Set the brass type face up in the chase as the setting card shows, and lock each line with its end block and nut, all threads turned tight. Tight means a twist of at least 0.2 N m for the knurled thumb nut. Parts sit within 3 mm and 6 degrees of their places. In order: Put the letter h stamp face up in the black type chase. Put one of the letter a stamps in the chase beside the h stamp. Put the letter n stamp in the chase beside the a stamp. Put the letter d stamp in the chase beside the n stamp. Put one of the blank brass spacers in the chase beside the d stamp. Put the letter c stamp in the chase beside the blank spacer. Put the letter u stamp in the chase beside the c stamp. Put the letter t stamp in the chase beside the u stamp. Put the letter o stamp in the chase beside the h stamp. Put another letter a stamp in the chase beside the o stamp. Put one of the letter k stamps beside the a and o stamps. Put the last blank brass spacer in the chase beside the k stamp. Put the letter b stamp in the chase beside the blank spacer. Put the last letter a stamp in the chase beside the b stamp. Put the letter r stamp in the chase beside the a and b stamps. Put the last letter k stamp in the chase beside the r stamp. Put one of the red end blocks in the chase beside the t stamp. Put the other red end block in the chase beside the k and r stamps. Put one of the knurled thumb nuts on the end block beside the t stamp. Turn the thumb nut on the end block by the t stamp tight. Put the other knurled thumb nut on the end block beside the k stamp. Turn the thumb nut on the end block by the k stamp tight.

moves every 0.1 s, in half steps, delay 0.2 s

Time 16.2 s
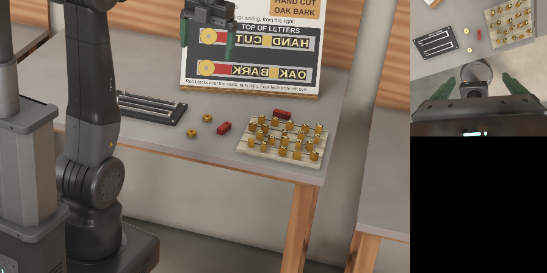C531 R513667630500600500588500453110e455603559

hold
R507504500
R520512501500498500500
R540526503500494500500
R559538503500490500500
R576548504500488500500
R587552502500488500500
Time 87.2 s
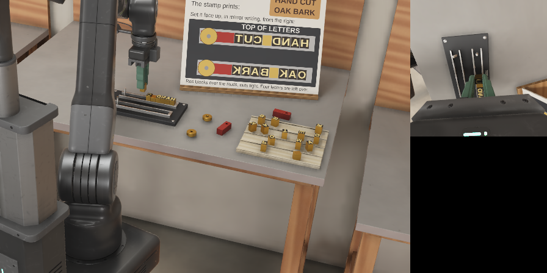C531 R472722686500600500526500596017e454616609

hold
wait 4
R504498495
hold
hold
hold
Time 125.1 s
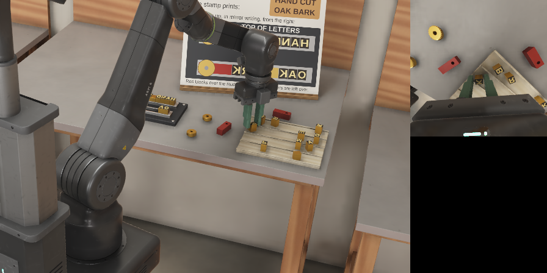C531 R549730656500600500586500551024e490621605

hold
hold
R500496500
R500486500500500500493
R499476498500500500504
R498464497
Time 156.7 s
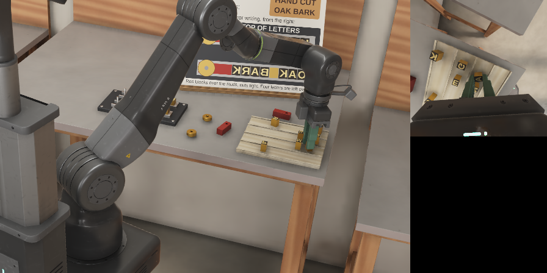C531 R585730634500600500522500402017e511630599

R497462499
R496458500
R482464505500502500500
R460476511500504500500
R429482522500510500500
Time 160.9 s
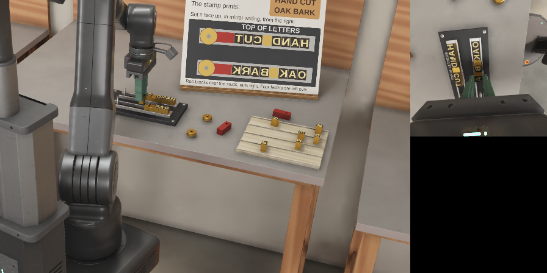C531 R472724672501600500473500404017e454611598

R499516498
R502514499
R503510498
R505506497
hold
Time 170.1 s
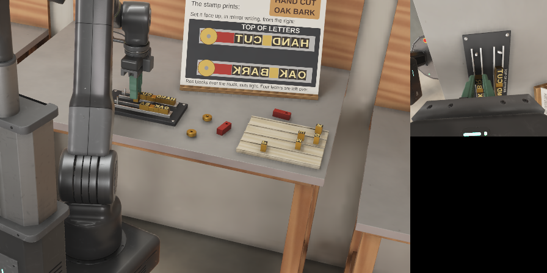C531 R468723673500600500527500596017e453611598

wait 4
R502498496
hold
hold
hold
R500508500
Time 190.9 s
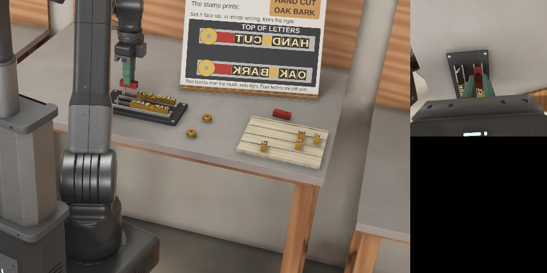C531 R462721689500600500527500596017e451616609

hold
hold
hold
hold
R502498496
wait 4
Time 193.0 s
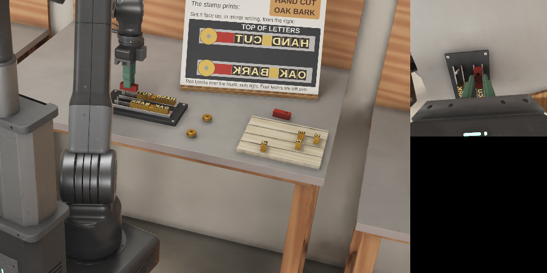C531 R462723689500600500527500596017e451617610

R501510497
R501510497
R501510497
R501510497
R501508497
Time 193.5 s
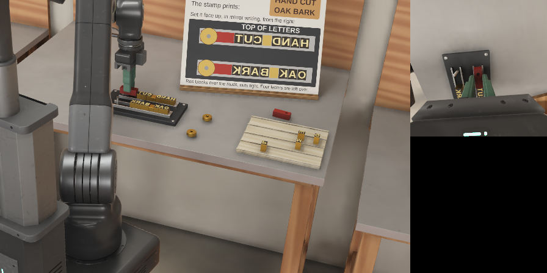C531 R462726689500600500527500596017e451618612

R501508497
R501508497
hold
hold
R501500497500500500510
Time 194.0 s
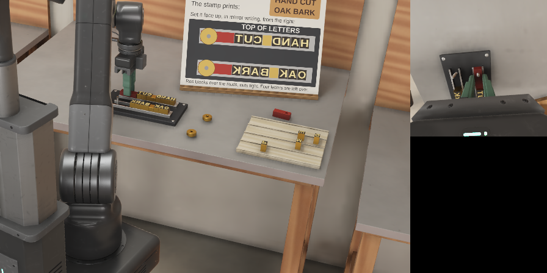C531 R462729689500600500527500596017e450619613

R501500497500500500507
hold
hold
hold
R500490500
R500482500
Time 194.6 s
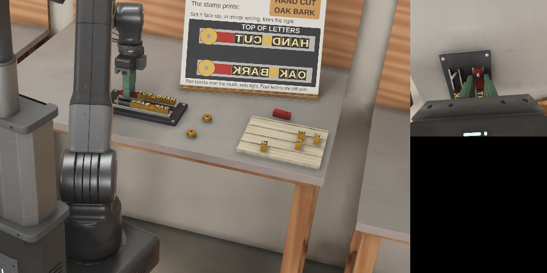C531 R462730689500600500527500596024e450619613

R501476497
R502474496502500499504
R514476496
R530482495
R561486492500502500500
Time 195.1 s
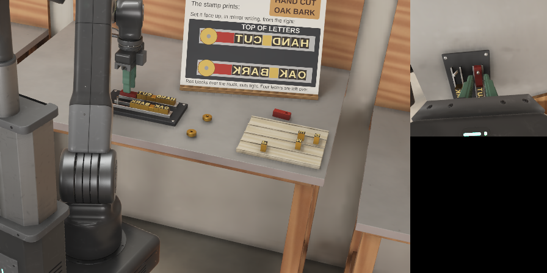C531 R462725689500600500527500596024e451618611

R588488489500504500500
R608490488500504500500
R618492488500504500500
R623492488500504500500
R625494487500504500500
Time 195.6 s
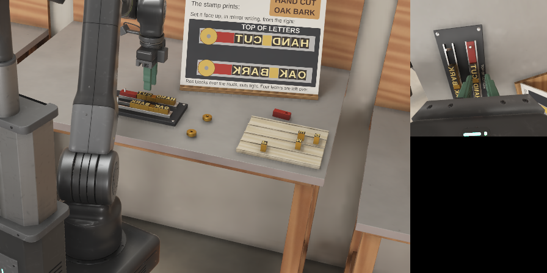C531 R480722688500600500529500596028e458617610

R625496487499504498500
R625496487499504498500
R623498488500504500500
R623498488502504499500
R622500486501504497500
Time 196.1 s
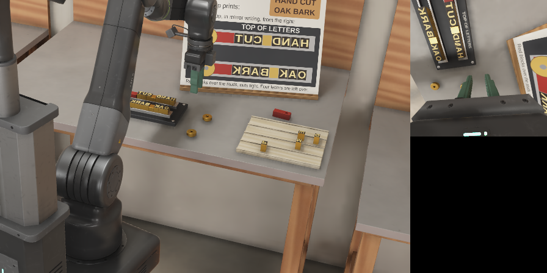C531 R513721685500600500532501595028e472621613

R622500486499504498500
R623502488500504500500
R623504488502504499500
R616506488501504497500
R605506490499504498500
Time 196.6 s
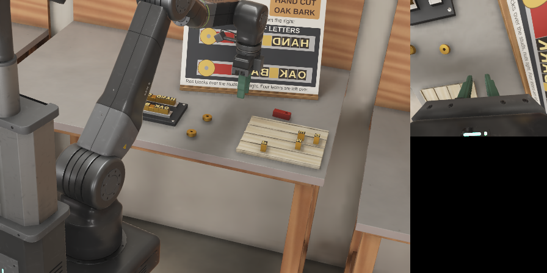C531 R547721682499600500536500593028e490629617

R580508492500504500500
R555510493
R527518497
R508528497
R499524498
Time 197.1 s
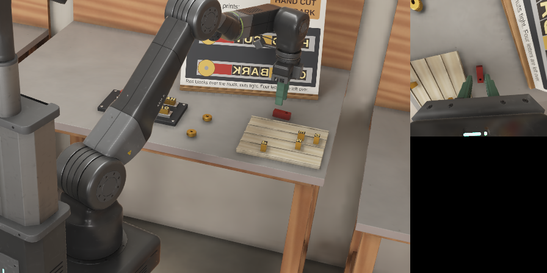C531 R572724680499600500539500592028e504640621

R497510499
hold
R497498499
hold
hold
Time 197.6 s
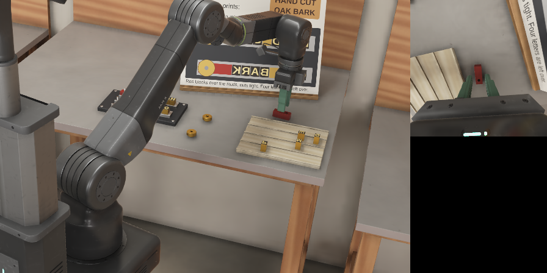C531 R573728680500600500539500592028e506642622

hold
hold
R497498499
R496498500
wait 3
R499506498
R497514499
R497518499
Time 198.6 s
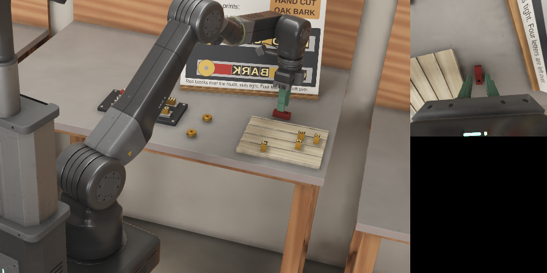C531 R572728680500600500539500592028e505642622

R497514499
R499508498
R499504498500500500484
hold
hold
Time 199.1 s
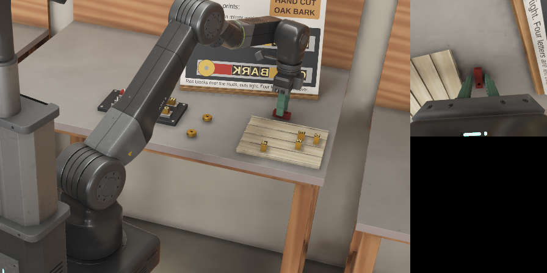C531 R572732680500600500539500592028e506643623

hold
hold
hold
R497496499
R497484499500500500493
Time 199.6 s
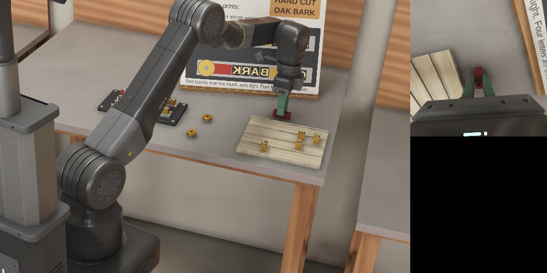C531 R572732680500600500539500592017e506643623

R497468499500500500504
R499452498
R496446498502502499500
R482458497500514500500
R463474498500530500500
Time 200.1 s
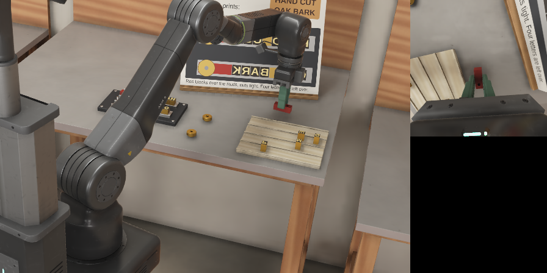C531 R572725680500600500539500592017e505642622

R437482498500552500500
R415484497500572500500
R397486495500580500500
R388488496500582500500
R384488496498584501500
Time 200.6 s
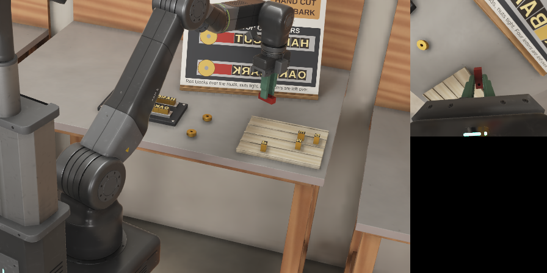C531 R557719680500600500575500567017e497633618

R384488496498584501500
R385490495500584500500
R384492493501584502500
R384494493501584502500
R387494494501582502500
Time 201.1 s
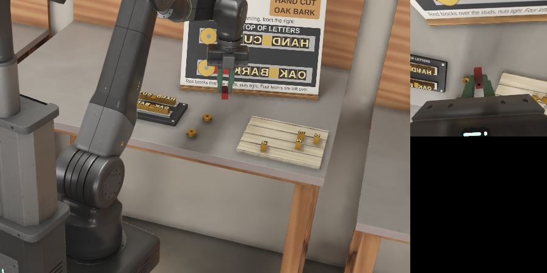C531 R527717679501600500600499496017e479621610

R385496495500582500500
R385498495500584500500
R385500495499584503500
R387500494501584502500
R387500494501584502500
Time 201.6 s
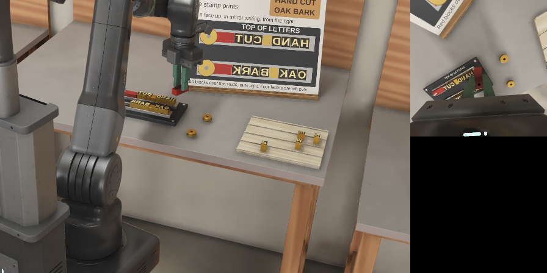C531 R496716677501600500570499428017e464614603

R387502494501584502500
R394504494501584502500
R406508494500580500500
R430508495500564500500
R456512498501544502500
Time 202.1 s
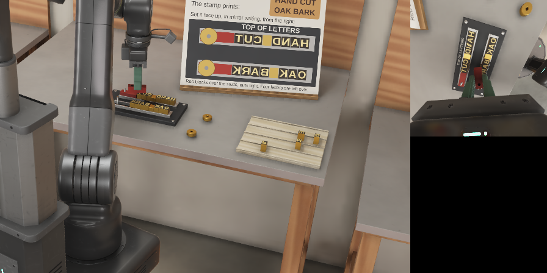C531 R467717676501600500500500400017e453611598

R478512500501522502500
R494514499
R501510497
R501506497
hold
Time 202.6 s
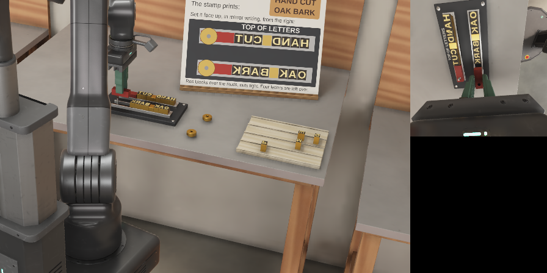C531 R458721676500600500473500404017e449611598

hold
hold
hold
hold
R503498498
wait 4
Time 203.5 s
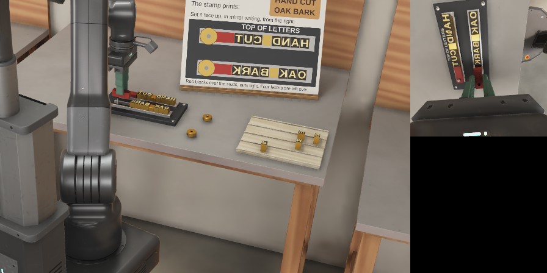C531 R459721676500600500474500404017e450611599

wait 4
R501500497
R502502496
R503504498
R503506498
R501508497
R501510497
R501510497
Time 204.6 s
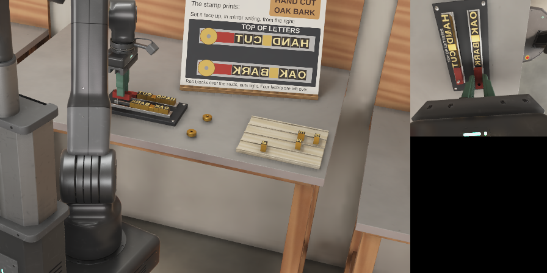C531 R459723675500600500474500404017e450612599

R502510499
R502510499
R501510497
R501510497
R499510498
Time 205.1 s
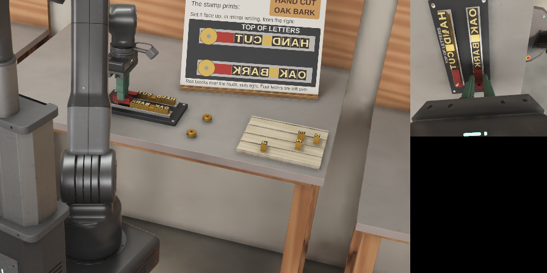C531 R459726675500600500474500404017e450612601

R499510498
R501510497
R501508497
R501504497
hold
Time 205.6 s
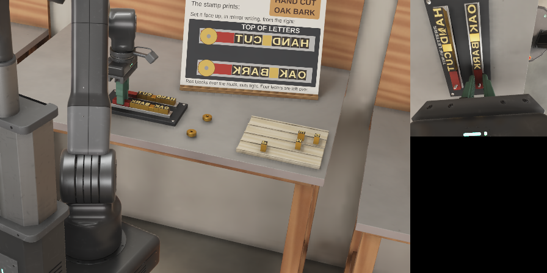C531 R459729675500600500474500404017e449613603

hold
R501500497500500500510
R501500497500500500507
hold
hold
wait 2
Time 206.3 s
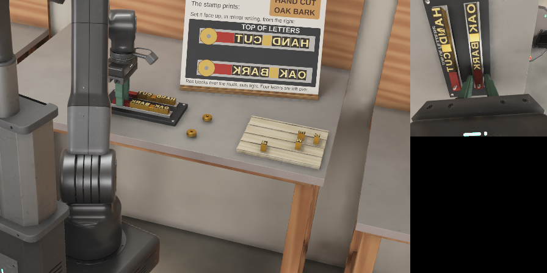C531 R459730675500600500474500404025e449613603

R500494500
R500488500
R501480497
R501476497
R503476498500496500512
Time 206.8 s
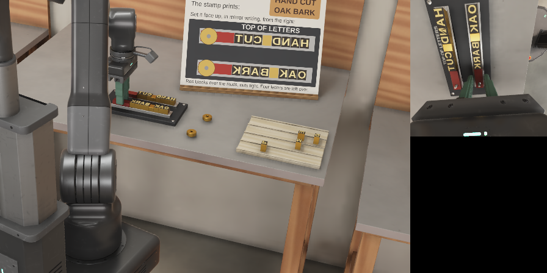C531 R459728676500600500474500404024e449613603

R511480498500484500500
R521484496500464500500
R534488495500442500500
R543492494500426500500
R550492492500420500500
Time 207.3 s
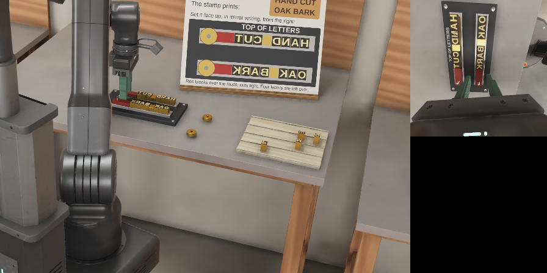C531 R462723675500600500492500400036e450612600

R553492490500420500500
R556494491500420500500
R554496492500418500500
R554496492500418500500
R554496492499420498500
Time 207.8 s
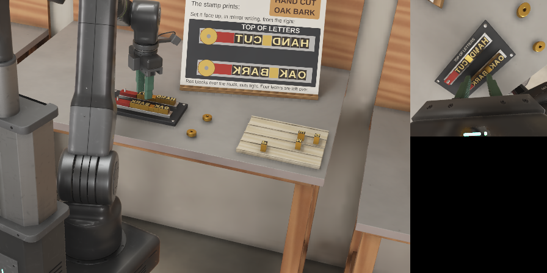C531 R476721674500600500561500420036e455611599

R554496492499420498500
R554496492500418500500
R554498492500418500500
R554500492502420499500
R554500492502420499500
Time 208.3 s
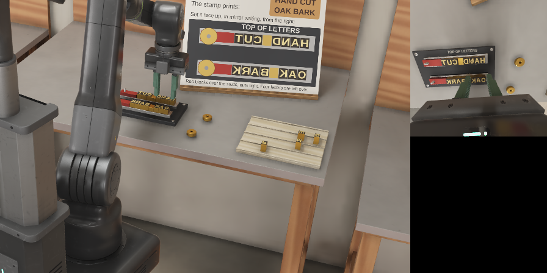C531 R490721672499600500599501483036e461612600

R554500492500418500500
R554502492499418498500
R554504492499420498500
R554504492502420499500
R552504493502418499500
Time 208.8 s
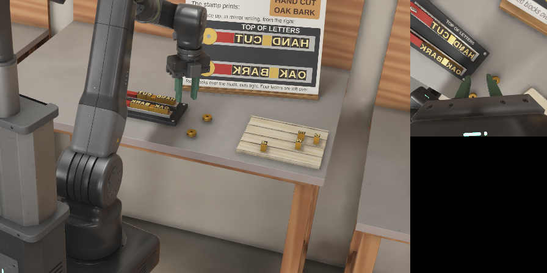C531 R505721670500600500584500554036e467613601

R548504490500418500500
R541506493500426500500
R530508495500446500500
R518514495501466497500
R507528496501484497500
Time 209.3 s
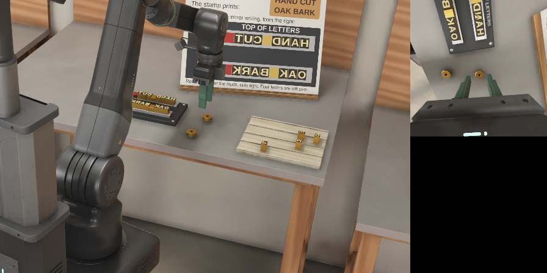C531 R518723669499600500529500596036e473615604

R501534497500494500500
R500522500
hold
hold
hold
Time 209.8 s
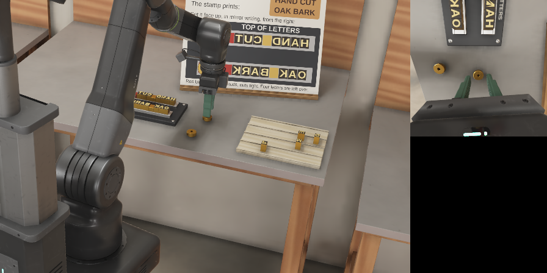C531 R519729669500600500518500598036e475617607

R499500498
R497500499
R496500498
hold
hold
hold
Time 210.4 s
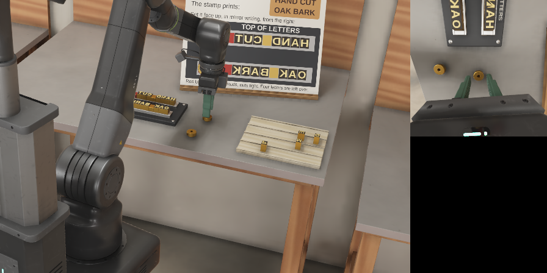C531 R519729668500600500518500598036e475617607

R499510498
R499518498
R499522498
R498518497
R499510498
R500504500500500500484
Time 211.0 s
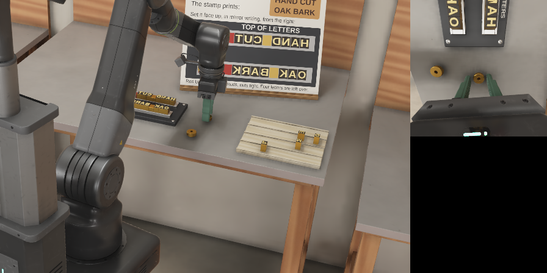C531 R519733668500600500518500598036e476618608

hold
R501500497
hold
hold
hold
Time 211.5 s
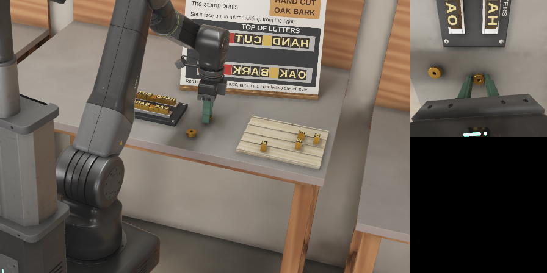C531 R519735668500600500518500598025e476619609

R499496498
R499484498502500499494
R499468498
R499454498
R497448499
R484456505498488501500
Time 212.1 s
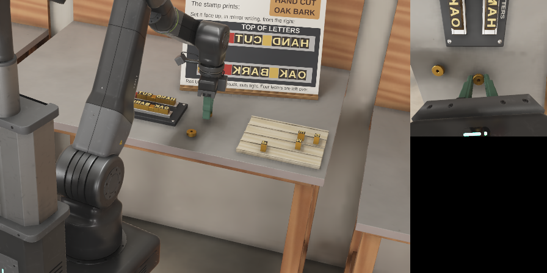C531 R519730668500600500518500598025e475618607

R469468511500474500500
R444478519500454500500
R422480526500438500500
R405482533500430500500
R397486535500430500500
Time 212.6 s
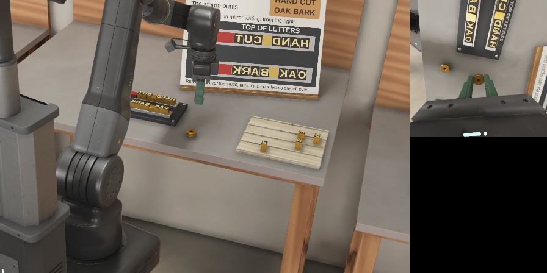C531 R510721671500600500493500600025e470615603

R395490536501430502500
R396492538501430502500
R396496538501430502500
R397498535500430500500
R403502534500430500500
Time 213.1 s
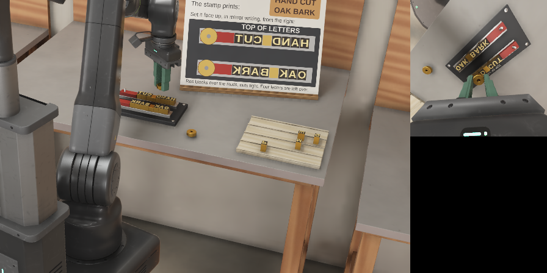C531 R483718681500600500434500575025e460614604

R412506530501432502500
R436512522501446502500
R458516513501464502500
R482516505500484500500
R494514499500496500500
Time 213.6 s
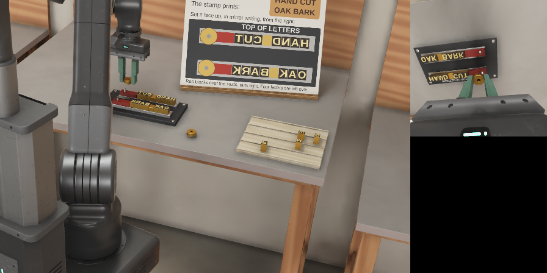C531 R461721689500600500404500527025e450616609

R501510497
hold
R502500499
hold
hold
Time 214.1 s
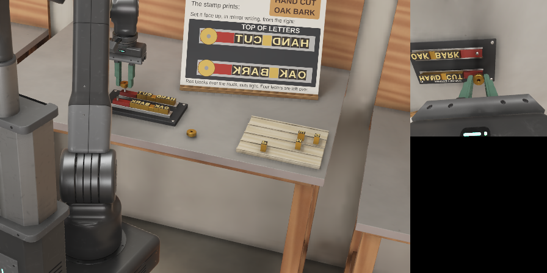C531 R459724690500600500403500522025e449617611

hold
hold
hold
R502496496
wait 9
R501500497
R502502499
R502506499
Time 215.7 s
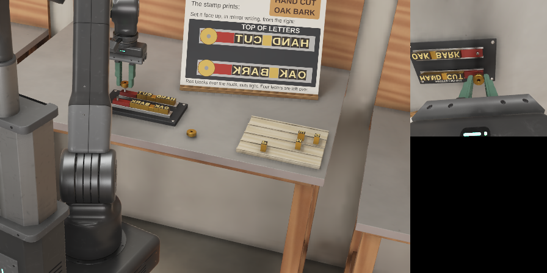C531 R459724690500600500403500523025e449617611

R499508498
R499510498
R501508497
hold
hold
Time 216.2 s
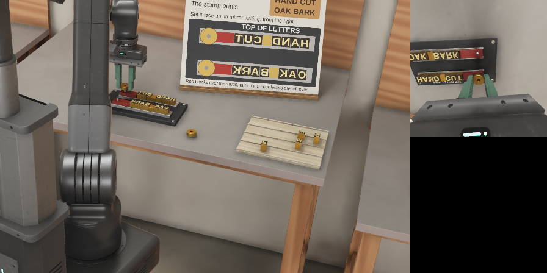C531 R459726690500600500403500523025e449618612

R502498499500530500500
R502498499500566500500
R502498499500594500500
R502498499502610499500
R502498496502618499500
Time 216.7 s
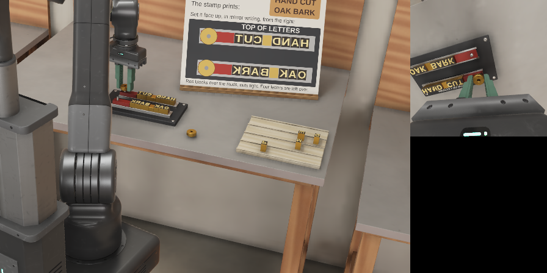C531 R459726690500600500414500552025e449618612

R502498496500620500500
R502498496500620500500
R502498496500620500500
R502498496500620500500
R502498496500620500500
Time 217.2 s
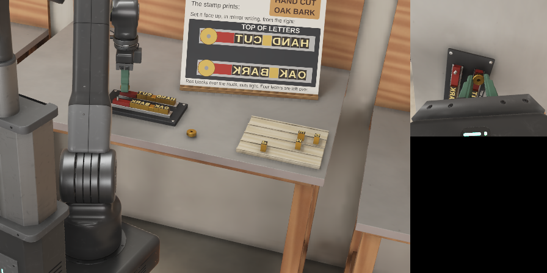C531 R459726690500600500506500600025e449618612

R502498496500620500500
R501498494500620500500
R501498494500620500500
R500498496500620500500
R500498496500620500500
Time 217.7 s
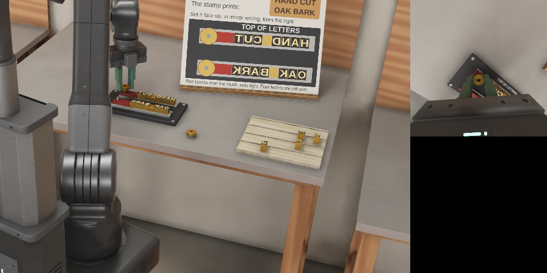C531 R459726690500600500592500540025e449618612

R500498496500620500500
R500498496500620500500
R500498496500620500500
R500498496500620500500
R500498496500620500500
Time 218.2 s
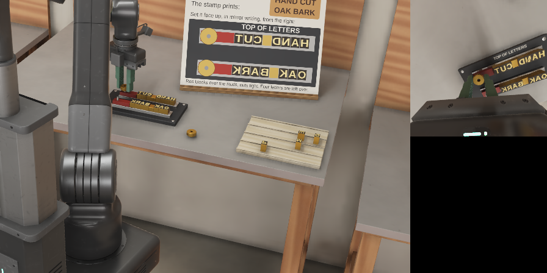C531 R459726690500600500577500436025e449618612

R501498497500620500500
R501498497500620500500
R501498497500620500500
R501498497500618500500
R501498497500614500500
